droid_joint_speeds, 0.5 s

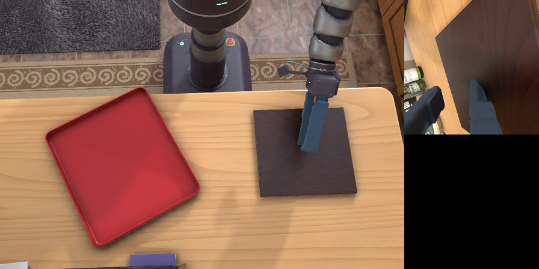R joints -30 20 -31 29 82 -9 -72, 573 226 31, 79 -15 -60, -59 10 -80, 46. Torso joints 306. Camera 854 -54 986, -31 1 -95, 4 100 0

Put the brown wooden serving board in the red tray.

[-0.43, 0.01, 0.00, 0.07, 0.15, 0.03, 0.25, 0.61, 0.000]
